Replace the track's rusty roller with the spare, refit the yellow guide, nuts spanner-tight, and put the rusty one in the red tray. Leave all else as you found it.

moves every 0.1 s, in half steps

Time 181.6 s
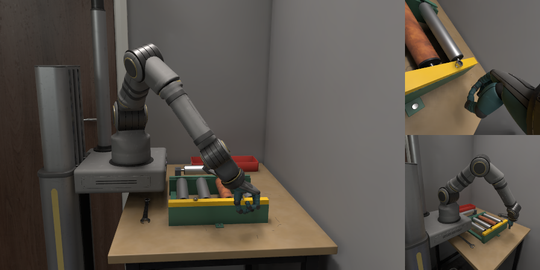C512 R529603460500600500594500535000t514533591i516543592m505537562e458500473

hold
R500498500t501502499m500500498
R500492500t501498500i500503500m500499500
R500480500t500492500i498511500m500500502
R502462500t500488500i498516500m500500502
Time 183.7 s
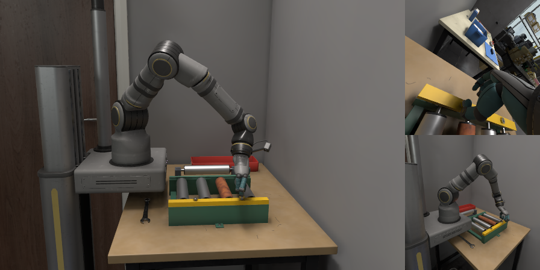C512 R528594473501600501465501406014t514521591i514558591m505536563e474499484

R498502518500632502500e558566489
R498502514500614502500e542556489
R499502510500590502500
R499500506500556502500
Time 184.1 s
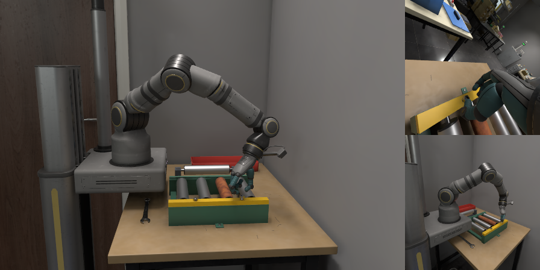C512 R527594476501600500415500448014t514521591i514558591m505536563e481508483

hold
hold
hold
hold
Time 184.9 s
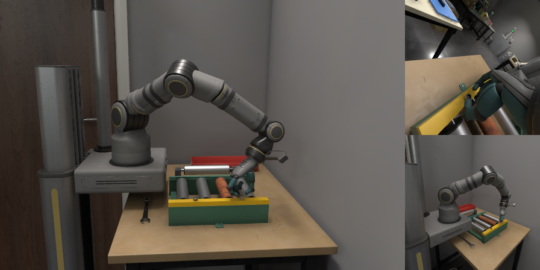C512 R527596476500600500408500461014t514521591i514558591m505536563e483510483

R502510500500506500500t500505500i500495500
hold
R500502500i500495500
R500500500500498500500i500495500
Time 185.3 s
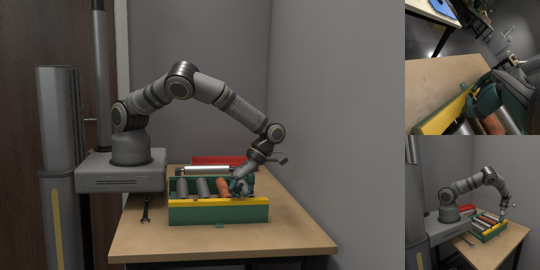C512 R527597476500600500407500463006t515525591i515553592m505536563e484512482

Rt500501500i501495500
R500500500500496500500t500502500i501495500
R500500500500496500500t500503500i501495500
R500500500500496500500t500499500i500499500
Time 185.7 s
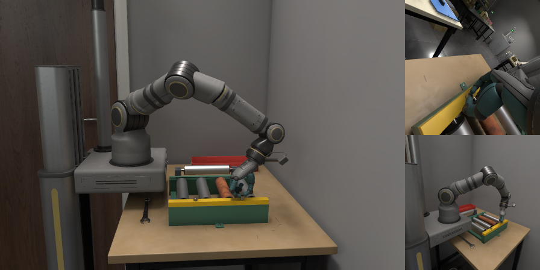C512 R527597477500600500408500461003t514527591i516548592m505536563e483511483

R500500500500496500500t501505497i501494496m500500499
R500500500500492500500t501512493i502489492m500500497
R500500498500474500500t502517490i503485489
R500500498500450500500t502516491i503485490m500500497
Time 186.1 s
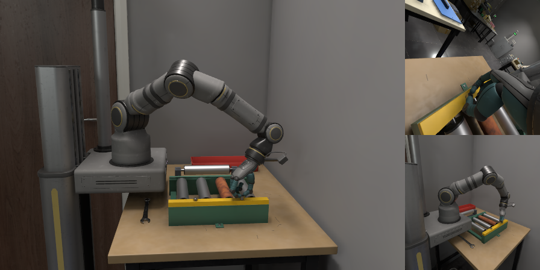C512 R527598477500600500410500456003t515527590i516548592m505536560e483511483

R498500498500416500500t502517490i502483489m500500497
R498500498500386500500i503483489
R501500496500366500500m500500497
R501500496500356500500e439436504
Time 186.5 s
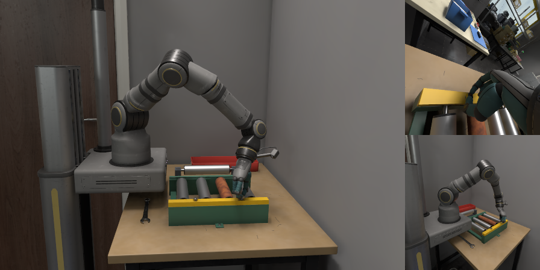C512 R527597476501600500454500411003t515527591i516548592m505536557e479503484

R500500498500354500500
R502500498500354500500t502518490m500500498
R502500498500354502500
R502500498500354502500e419454502
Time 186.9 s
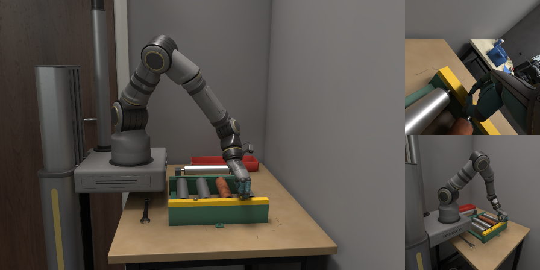C512 R528597475500600500532500405003t515526591i516547592m505537555e467493485

R502500500500354500500m500501498
R500500500500354500500
R500500500500354500500e432496467
R500500500500352502500
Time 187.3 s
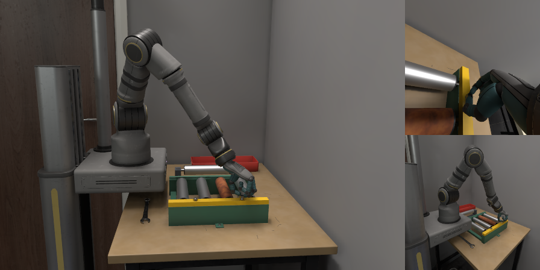C512 R528597476500600500591500458003t515527591i516548592m505537553e456489484

R500500500500352500500
R500500500502352500500
R500500500500354500500e497550443
R498500500500354500500
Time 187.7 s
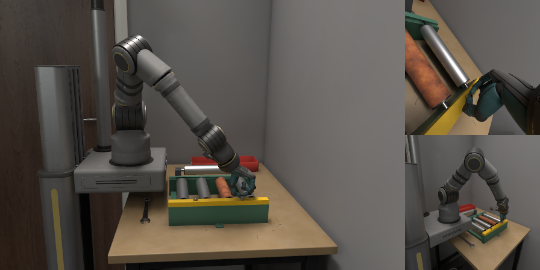C512 R529597476500600500596500528003t515527591i516548592m505537553e450494475

R498500500500354500500
R498500500502354500500
R498502500500354502500
R498502500500354502500
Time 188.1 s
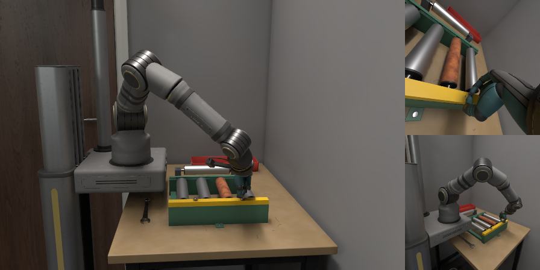C512 R529597477501600500537500593003t515527591i516548593m505537553e458505468

R498502500500354502500
R498502500500354502500
R498502500500354502500
R498502500500362502500t502513493i503486491
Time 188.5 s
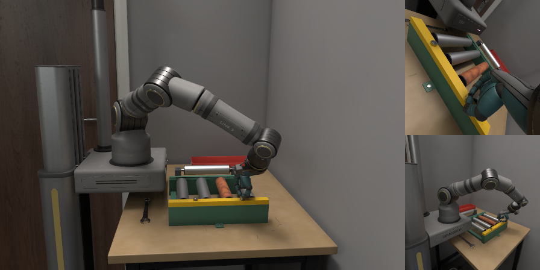C512 R528597477501600500468500595003t514527591i516548593m505537553e471515469

R498502500500400502500t501505498i501495497
Rt500499500i500501500
R500502500500482500500t500498500
R502500500500502500500t500497500i500502500
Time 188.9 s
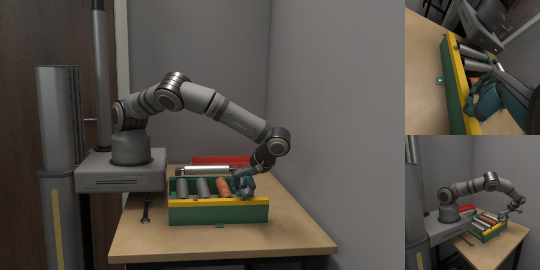C512 R528597477500600500431500572004t514526590i515549593m505537553e478519472

R502500500500524500500t500497500i500503500
R502500500500550500500t500494500i499508499m500500501
R502500500500588498500t500494500i499509499m500499505
R502498500500620498500t500496500i499506499m500500505
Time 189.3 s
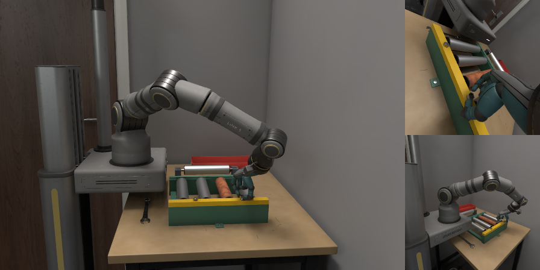C512 R528598477500600500455500590014t514520590i515557592m505537556e475517470

R502498498500644500500t500499500m500500505
R502498498502654500500m500500505
R502498498502658500500
R502498498502658498500m500500503
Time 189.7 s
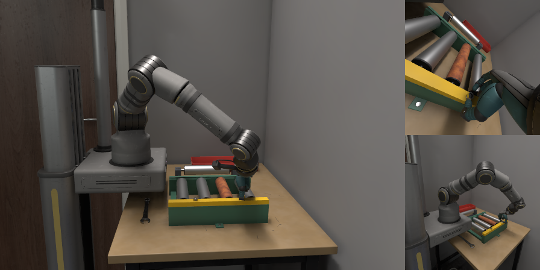C512 R529597476500600500536500593014t514520590i514558592m505537561e462508468

R501498496500660500500
R499498496500660500500m500500501
R497500496500660500500
R497500496500658500500
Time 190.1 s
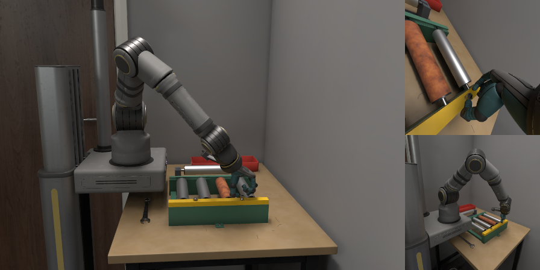C512 R529597476500600500595500532014t514520590i514558592m505537562e451496474

R497502496500656500500
R497500496500656500500e534462563
R496500498498656500500
R494500497498650500500e561492544
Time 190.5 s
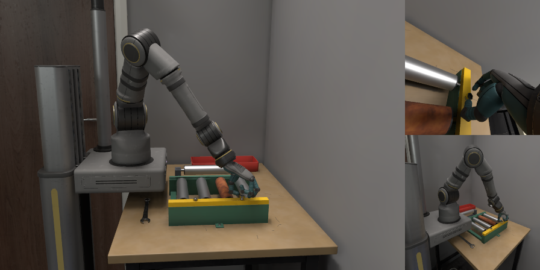C512 R529597476501600501586500449014t514520590i514558592m505537562e455489483

R492500501498610502500
hold
R498500502498524502500
hold
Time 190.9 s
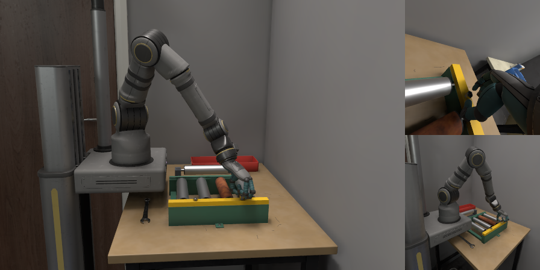C512 R527597476500600500561500421014t514520590i514558592m505537562e461489487

hold
hold
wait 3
R504498499
hold
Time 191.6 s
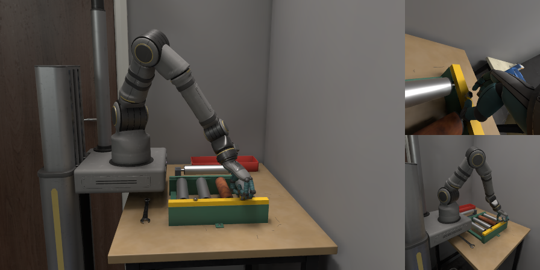C512 R528597476500600500561500421014t514520590i514558592m505537562e461489487

hold
hold
hold
R502500500500476500500
R502500500500458500500t500503500i500497500
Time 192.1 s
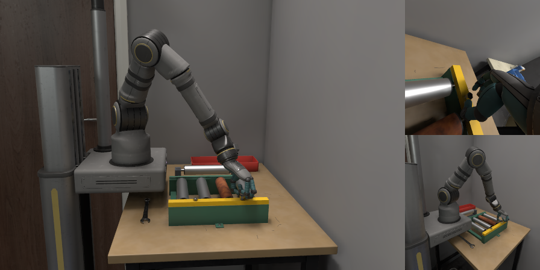C512 R528597476500600500565500424014t514520590i514558592m505537562e461489487

R500500500500458500500t501505500i501495500
R500500500
Ri501495500
R502500500500496500500t500502500i500495500
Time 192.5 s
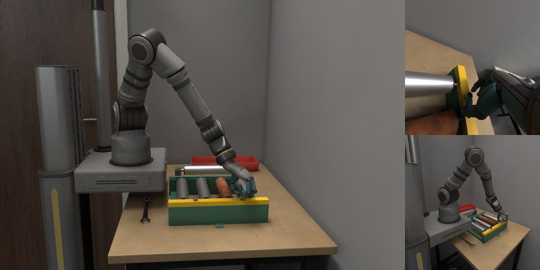C512 R528597476500600500576500435007t515525590i515553592m505537562e459488487

R502500500500496500500i500495500
Rt500502500i500495500
R502500498500496500500t500503500i501495500
R500500498500496500500t500501500i500499500
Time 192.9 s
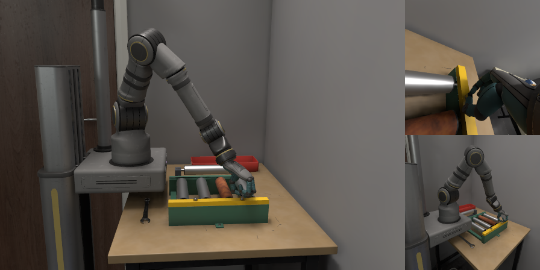C512 R528597476500600500577500436003t515527591i515548592m505537562e458488487

R500500500500496500500t500502498i501496497m500500499
R500500500500492500500m500500498
R502500500500474500500t501504498i501495498e487502488
R502500500500452500500m500500498
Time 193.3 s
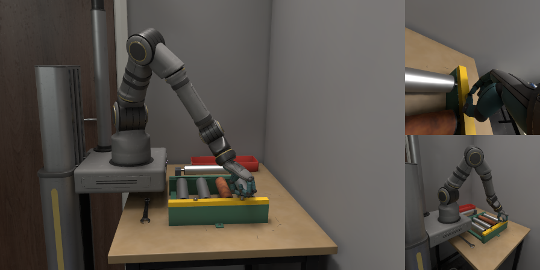C512 R528597476500600500582500442003t515526590i516548592m505537561e458488486

R502500500500418500500t501506498i501494498m500500498
R502500500500392500500i501494497m500500498
R502500500500374500500t501507497i501493496m500500498
R500502500500372502500e473540442
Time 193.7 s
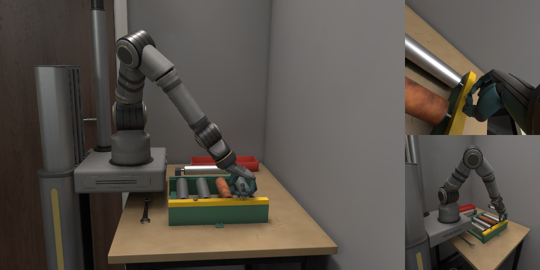C512 R529597476500600500599500487003t515526590i516547592m505537558e452491480

R498502500500406500500t501509497i501492496
R498502498500446500500
Rt501510496i502491495m500500499
hold
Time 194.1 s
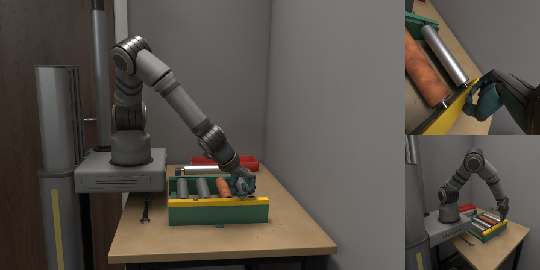C512 R529597476500600500596500529003t515527591i516548592m505537557e450495475

Rt501511495i502489493m500500498
hold
R500502500t501511494i501488492m500500498
Rt501510495i499489493m500500498
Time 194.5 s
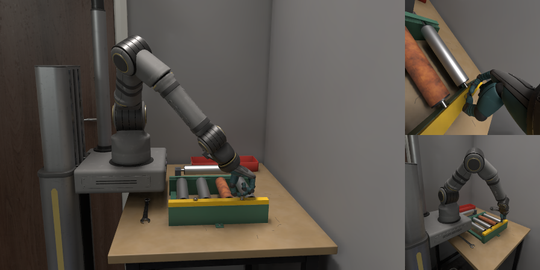C512 R529597476500600500596500529002t515527591i519547592m505537556e450495474

Rt501509496i499490495
R500500500t501508496i501491495m500501498
R500496500t500507497i501492496
R500490500i500493496
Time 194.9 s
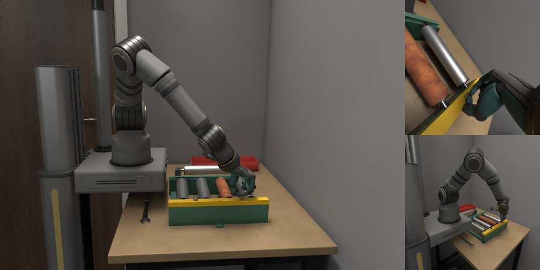C512 R529597476500600500596500529003t515527591i515548592m505538553e450495475

R501486492t500506497
R501482478
R503484458t500503500i500496499
R506490436t500502500i500498500
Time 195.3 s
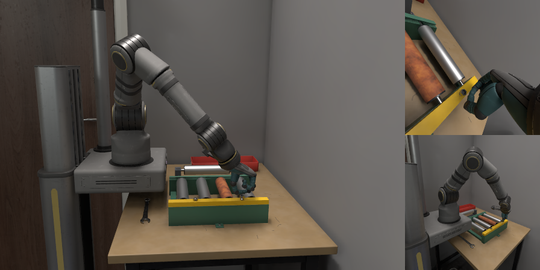C512 R529594472500600500596500529000t515532589i516542590m505538553e449494475

R505502426t500502502i500500502m500499509
R505514428t500503502
R503536444i500500501
R504538466t500502500
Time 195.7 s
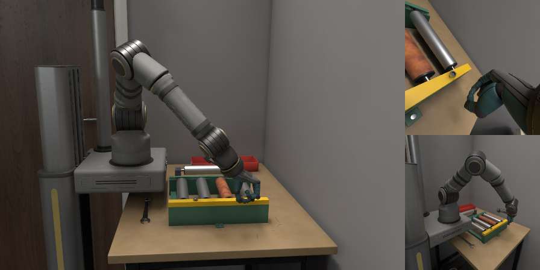C512 R529597461500600500596500528000t515533591i516543592m505537562e450498472

Rt500502498i500497498
Rt500502498m500500498
Rm500500497
R500500500
R500498500m500500498
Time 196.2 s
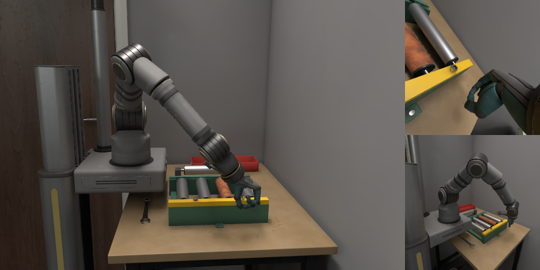C512 R530600460500600500596500528000t515533590i516542591m506537559e451500469

R500488500t500499500i500502500m500499500
R502476502t500492501i499510501m500500502
R501464510t500488501i498515500m500499503
R499460520500504502500t499488501i498513500m500500502
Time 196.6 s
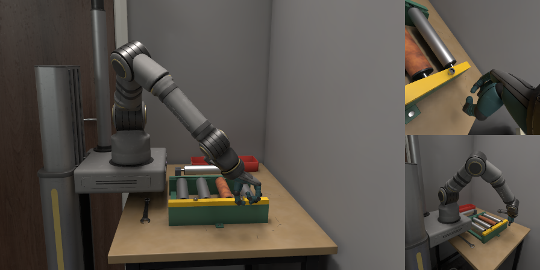C512 R530596461500600500596500528007t514525591i515553592m506536561e450499471

R497470526500520502500t500493501m500500502
R496484530500544500500t500497499
R498496530500576500500
R496500528500606500500
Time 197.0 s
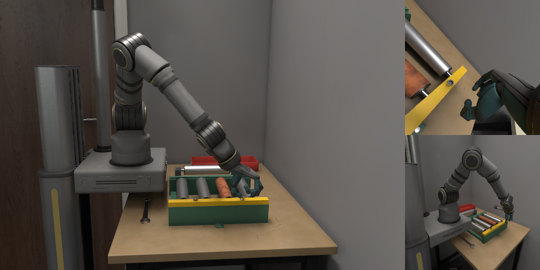C512 R529593465500600500600500502014t514521591i514558591m506536562e450492477

R496502528500624500500
R497502526500632500500e570456618
R497498522498636498500e568472601
R496498520498636500500e562492570
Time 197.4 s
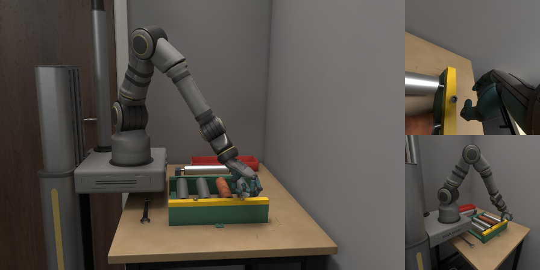C512 R529593469501600501577499436014t514521590i514558591m506536562e459485493

R493500521498638502500e558510538
R491504525499636504500e563526512
R493506527501636504500
R494504530502636502500
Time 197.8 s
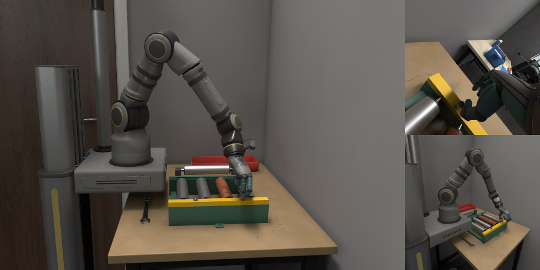C512 R528593472501600500512500401014t514521590i514558591m506536562e468487498

R497504524502636502500
R498502518502636502500
R498502514502636502500
R498502512500632502500
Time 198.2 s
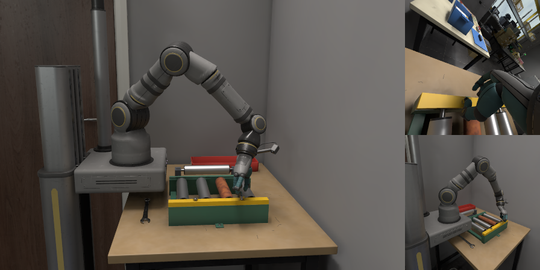C512 R528594475501600500440501420014t514521590i514558591m506536562e479496496

R499502510500614502500
R499502508500590502500
R499500506500556502500
hold
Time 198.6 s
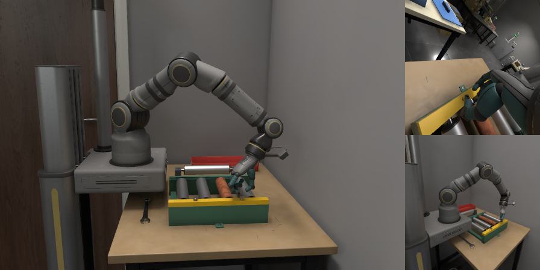C512 R528594476500600500410500456014t514521590i514558591m506536562e485504493

R500500502500510500500
hold
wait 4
R498498498
hold
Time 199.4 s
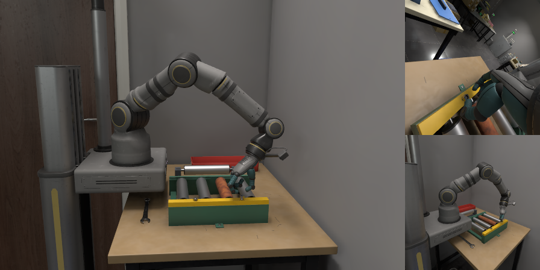C512 R528594477500600500409500458014t514521590i514558591m506536562e485504493

hold
hold
R500500500
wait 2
R500510500500514500500
R500518502500528500500
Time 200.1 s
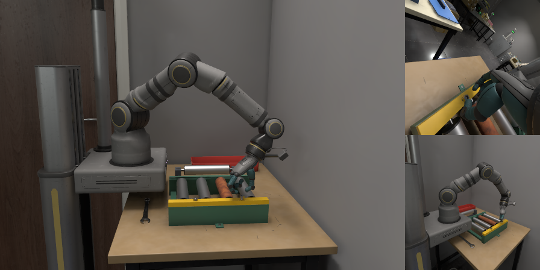C512 R527595476500600500408500461014t514521590i514558591m506536562e485504493

R500520502500540500500
R500516500500542500500t500503500i500497500
R500510500500532500500t500505500i500495500
R500506500502520500500
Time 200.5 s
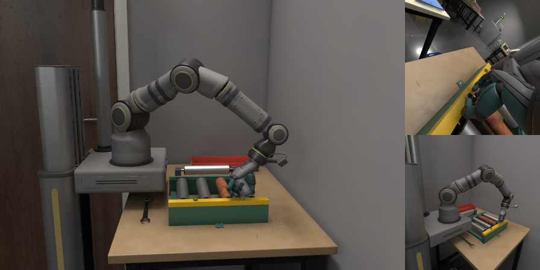C512 R527597477500600500402500481009t514524590i514555592m506536562e487508491

Ri500495500
R500500500500500500500i500495500
Rt500497500i501495500
R500500500500496500500i501495500
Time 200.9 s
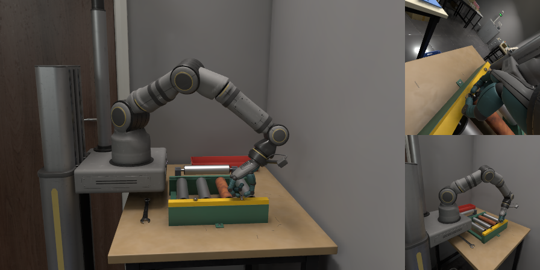C512 R527598477500600500402500482006t514524590i515549592m506536562e487509491

R500500500500496500500i501495500
R500500500500496500500i500495500
R500500500500494500500t500502500i500498499
R502500500500492500500t501508498i501494496m500500498
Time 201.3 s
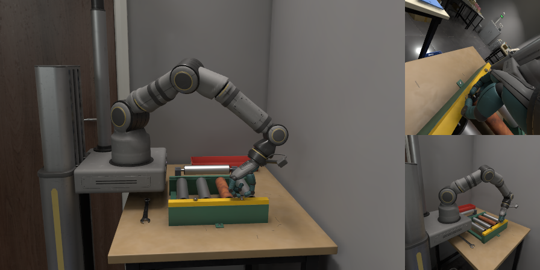C512 R527598477500600500402500480005t514523590i515547592m506536562e487508491

R502500500500474500500t501514495i502489492m500500497
R502498498500450500500t502516492i504485489
R500500498500414500500i503485489m500500497
R501500496500382500500t501518491i503482488m500500497
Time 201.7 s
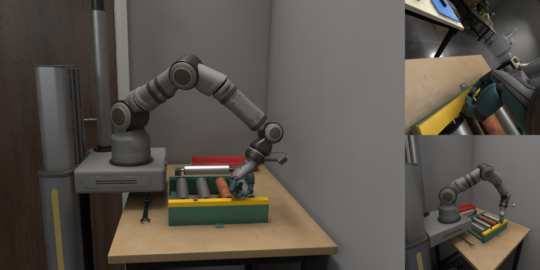C512 R527597477500600500409500459004t516525591i515547592m506536559e486506493

R501500496500360500500
R501500496500350500500t499518490i504482487m500500497
R500502498500346502500
R500502500500346502500
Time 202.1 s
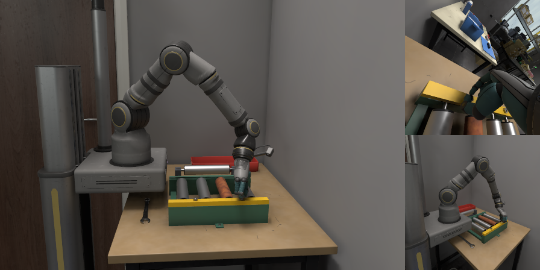C512 R528597475501600500474500403000t520529590i516545592m506536556e479495497

R498500502500346502500m500500498
R496500503500346502500
R497498508500352500500t498510495i504484488m500501498e431460501
R499500510500358500500i504484489e438474484
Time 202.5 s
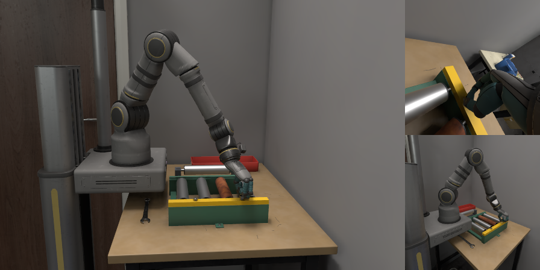C512 R528597474501600499554499416000t518535588i516543591m506537554e468487499

R497500510502362502500e439490456
R495504511501364504500t499511493i504483488m500501499e432510419
R493504511501362504500t499512492
R491504511502380502500i504482487
